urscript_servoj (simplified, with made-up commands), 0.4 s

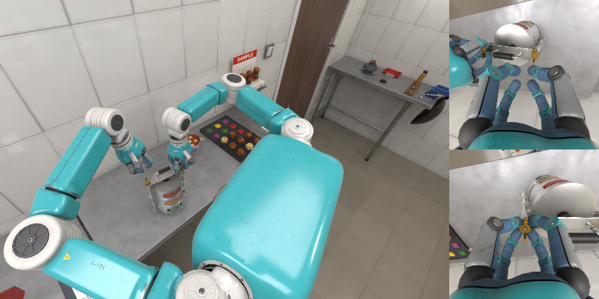R joints 88 41 -70 111 96 -91 67, 378 -85 196, -1 1 -100, 93 36 0, 14, tips 0 -13 123, 15 0 123, 0 15 123, -13 0 123. L joints 88 35 -57 90 103 -94 6, 434 35 280, -10 -25 -96, -37 91 -20, 20, tips 0 17 123, 16 0 123, 0 -16 123, -16 0 123. Torso joints 539. Base. Camera -18 346 863, 32 -63 -70, -86 -51 6
right: servoj([1.5314, 0.7174, -1.2238, 1.9406, 1.6713, -1.5814, 1.1672])
right: rq_move(227)
right: set_thumb([0.000, -0.013, 0.123])
right: set_index([0.015, 0.000, 0.123])
right: set_middle([0.000, 0.015, 0.123])
right: set_ring([-0.013, 0.000, 0.123])
left: servoj([1.5443, 0.6138, -0.9885, 1.5684, 1.8003, -1.6398, 0.1105])
left: rq_move(215)
left: set_thumb([0.000, 0.017, 0.123])
left: set_index([0.016, 0.000, 0.123])
left: set_middle([0.000, -0.016, 0.123])
left: set_ring([-0.016, 0.000, 0.123])
set_torso([0.539])
set_base([0.000, 0.000, 0.0000])

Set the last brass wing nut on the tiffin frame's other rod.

right: servoj([1.5305, 0.7180, -1.2243, 1.9412, 1.6712, -1.5813, 1.1665])
right: rq_move(218)
right: set_thumb([0.000, -0.015, 0.123])
right: set_index([0.017, 0.000, 0.123])
right: set_middle([0.000, 0.016, 0.123])
right: set_ring([-0.016, 0.000, 0.123])
left: rq_move(216)
left: set_index([0.016, 0.000, 0.124])
left: set_middle([0.000, -0.016, 0.124])
set_base([0.000, 0.000, -0.0001])
